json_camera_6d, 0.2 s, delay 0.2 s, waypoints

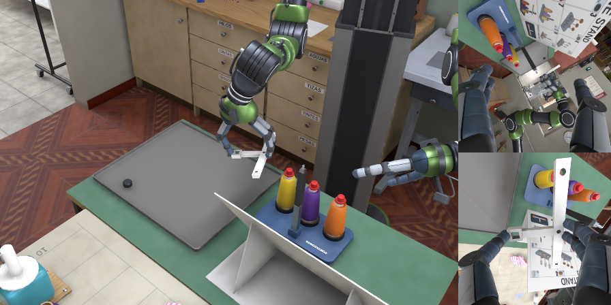R 47 -5 1119, 23 82 52, 93 -3 -36, 83, tips 0 -48 145, 12 52 146, -12 51 146. L 312 47 963, -71 26 65, -69 -9 -71, 126, tips 0 75 145, 12 -74 147, -12 -74 147. Base. Camera 1787, 0 -77 -63
{"right": {"position": [0.047, -0.005, 1.119], "rotation": [0.281, -0.567, 0.774, 0.932, -0.030, -0.361], "gripper": 0.083, "thumb": [0.000, -0.048, 0.145], "index": [0.012, 0.052, 0.146], "middle": [-0.012, 0.051, 0.146]}, "left": {"position": [0.312, 0.047, 0.963], "rotation": [0.126, 0.960, -0.250, -0.693, -0.095, -0.714], "gripper": 0.126, "thumb": [0.000, 0.075, 0.145], "index": [0.012, -0.074, 0.147], "middle": [-0.012, -0.074, 0.147]}, "base": [0.000, 0.000, 0.000]}

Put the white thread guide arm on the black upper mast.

{"right": {"position": [0.163, -0.009, 1.078], "rotation": [-0.523, -0.495, 0.694, 0.845, -0.408, 0.346], "gripper": 0.068, "thumb": [0.000, -0.013, 0.138], "index": [0.012, 0.022, 0.143], "middle": [-0.012, 0.021, 0.143]}, "left": {"position": [0.312, 0.048, 0.963], "rotation": [0.127, 0.960, -0.250, -0.693, -0.095, -0.715], "gripper": 0.126, "thumb": [0.000, 0.075, 0.145], "index": [0.012, -0.074, 0.147], "middle": [-0.012, -0.074, 0.147]}, "base": [0.001, 0.000, 0.000]}
